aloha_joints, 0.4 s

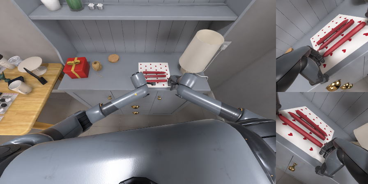R joints -9 64 -29 124 17 -57 61, 451 -307 898, -7 1 -100, 99 -14 -7, 38, tips 17 20 124, 26 76 125, 6 74 125, -15 74 121. L joints 28 13 -62 96 1 -80 64, 488 -78 899, -7 1 -100, -99 14 7, 38, tips 17 -20 124, 26 -76 125, 6 -74 125, -15 -74 121. Torso joints 768. Base. Camera 113 -8 1504, 47 -6 -88, -13 -99 0
[0.486, 0.224, -1.089, 1.676, 0.017, -1.397, 1.116, 0.40, 0.017, -0.020, 0.124, 0.026, -0.076, 0.125, 0.006, -0.074, 0.125, -0.015, -0.074, 0.121, -0.156, 1.112, -0.513, 2.156, 0.294, -1.000, 1.068, 0.40, 0.017, 0.020, 0.124, 0.026, 0.076, 0.125, 0.006, 0.074, 0.125, -0.015, 0.074, 0.121, 0.768, 0.000, 0.000, 0.000]

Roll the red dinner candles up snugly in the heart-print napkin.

[0.458, 0.232, -1.103, 1.707, 0.004, -1.419, 1.121, 0.39, 0.017, -0.020, 0.124, 0.026, -0.073, 0.124, 0.006, -0.073, 0.125, -0.015, -0.074, 0.121, -0.200, 1.124, -0.504, 2.185, 0.279, -1.001, 1.079, 0.38, 0.017, 0.020, 0.124, 0.026, 0.072, 0.125, 0.006, 0.074, 0.125, -0.015, 0.074, 0.121, 0.767, 0.000, 0.000, 0.000]
